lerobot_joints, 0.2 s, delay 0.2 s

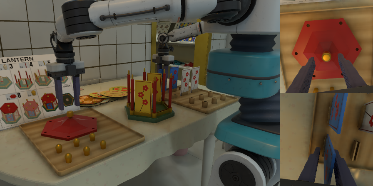R joints 83 29 -102 55 -86 74 -59, 595 -260 78, 0 0 -100, -100 7 0, 30. L joints 78 45 -88 66 85 -81 22, 561 354 102, 0 0 -100, 0 -100 0, 56. Torso joints 393. Base. Camera -203 745 391, 67 -69 -28, -71 -70 1
{"right_j1.pos": 83.1, "right_j2.pos": 28.6, "right_j3.pos": -102.3, "right_j4.pos": 55.5, "right_j5.pos": -86.1, "right_j6.pos": 73.9, "right_j7.pos": -59.3, "right_grip.pos": 24, "left_j1.pos": 78.2, "left_j2.pos": 44.7, "left_j3.pos": -88.0, "left_j4.pos": 66.4, "left_j5.pos": 84.7, "left_j6.pos": -81.1, "left_j7.pos": 22.1, "left_grip.pos": 44, "t1.pos": 393.1, "forward.pos": 0.0, "left.pos": 0.0, "turn_left.pos": 0.0}

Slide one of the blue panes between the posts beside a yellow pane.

{"right_j1.pos": 83.1, "right_j2.pos": 28.6, "right_j3.pos": -102.3, "right_j4.pos": 55.4, "right_j5.pos": -86.1, "right_j6.pos": 73.9, "right_j7.pos": -59.3, "right_grip.pos": 4, "left_j1.pos": 78.2, "left_j2.pos": 44.7, "left_j3.pos": -88.0, "left_j4.pos": 66.3, "left_j5.pos": 84.7, "left_j6.pos": -81.1, "left_j7.pos": 22.1, "left_grip.pos": 44, "t1.pos": 393.1, "forward.pos": 0.0, "left.pos": 0.0, "turn_left.pos": 0.0}
